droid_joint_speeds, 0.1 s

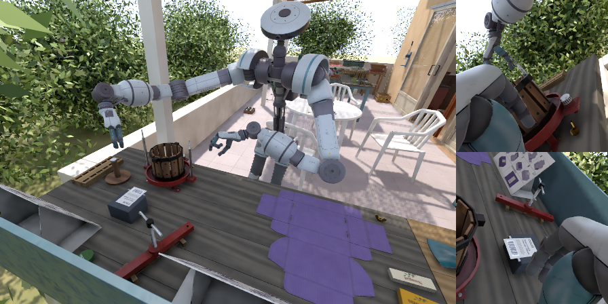R joints 77 42 -45 55 95 -83 -65, 834 -394 248, 0 5 -100, 37 93 5, 48, tips 22 23 153, 30 91 155, 6 92 155. L joints 37 34 -73 136 -15 -57 44, 415 -125 144, 44 -28 -86, -58 64 -51, 23, tips 21 -28 153, 22 -89 155, 9 -54 93. Torso joints 542. Base. Camera 1170 630 743, -65 -57 -49, -67 74 4

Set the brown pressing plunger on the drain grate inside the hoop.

[-0.07, 0.10, 0.10, -0.02, -0.12, 0.34, 0.28, 0.64, 0.000, 0.088, -0.010, -0.002, -0.054, -0.010, 0.000, -0.025, -0.010, -0.87, 0.32, 0.25, 0.02, -1.25, 0.64, 0.71, 0.80, 0.000, 0.000, 0.000, 0.000, 0.000, 0.000, 0.000, 0.000, 0.000, 0.000, 0.000, 0.000, 0.00]
